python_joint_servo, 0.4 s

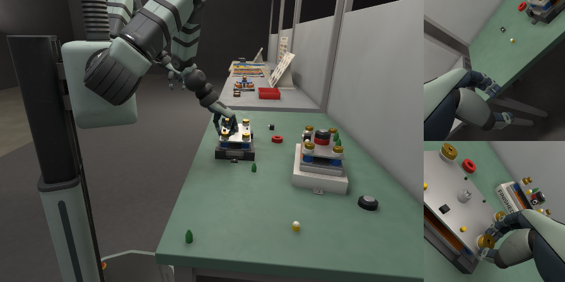R joints 138 -7 48 130 59 5 60, 410 -86 940, 0 0 -100, 89 -45 0, 18, tips 13 24 104, 20 56 105, 5 55 104, -9 36 47. L joints 163 16 -55 127 -43 -14 -59, 373 390 1016, 0 -1 -100, -94 34 -1, 37, tips 12 -15 105, 20 -64 105, 5 -64 105, -8 -34 55. Torso joints 723. Base. Camera 53 -863 1248, 34 86 -37, 93 -37 1
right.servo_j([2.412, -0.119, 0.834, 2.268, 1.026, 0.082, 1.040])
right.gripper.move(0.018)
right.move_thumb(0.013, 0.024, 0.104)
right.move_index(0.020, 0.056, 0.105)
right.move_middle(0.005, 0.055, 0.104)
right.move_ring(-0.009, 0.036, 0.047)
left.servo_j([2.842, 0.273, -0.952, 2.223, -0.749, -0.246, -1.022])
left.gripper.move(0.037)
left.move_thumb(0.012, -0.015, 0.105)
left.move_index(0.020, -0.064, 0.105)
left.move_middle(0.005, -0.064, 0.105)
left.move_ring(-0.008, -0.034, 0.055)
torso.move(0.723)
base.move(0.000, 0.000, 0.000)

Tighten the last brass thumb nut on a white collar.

right.servo_j([2.307, -0.260, 0.846, 1.920, 1.219, -0.453, 1.474])
right.gripper.move(0.019)
right.move_middle(0.005, 0.056, 0.104)
right.move_ring(-0.009, 0.036, 0.046)
left.servo_j([2.841, 0.270, -0.949, 2.223, -0.748, -0.246, -1.017])
left.move_thumb(0.012, -0.014, 0.105)
left.move_ring(-0.008, -0.034, 0.054)
